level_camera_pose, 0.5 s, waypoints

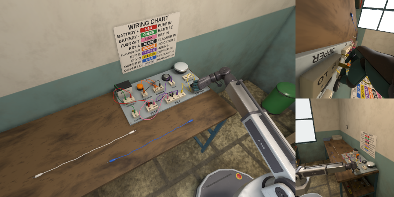R 306 785 782, -66 55 52, -61 2 -79, 5, tips 18 30 104, 18 66 105, 6 34 81, -9 30 71, -18 31 63. Base. Camera 841, -2 76 65, 100 3 0
R577696446434555552439502421005t500500500i500500500m500500500r500500500l500500500 B500500500

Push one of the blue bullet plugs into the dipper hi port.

R583685440438561549439502421004i500499500m500502506r500502506l500501506
